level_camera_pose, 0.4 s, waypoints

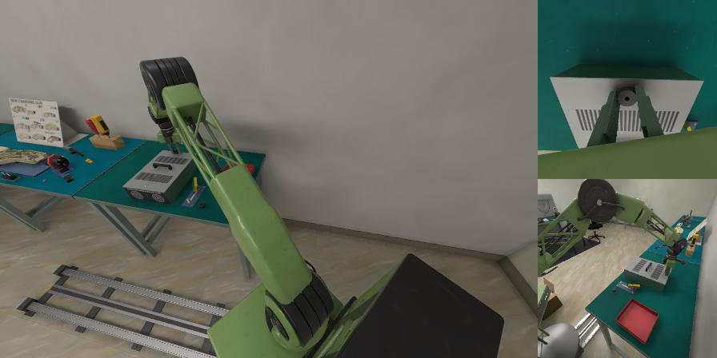R -539 603 886, 0 100 0, 99 0 10, 26. Camera 693, 0 67 74, 100 0 0
R365651472500600500599500510026

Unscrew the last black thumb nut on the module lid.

R365651472500600500597500525041
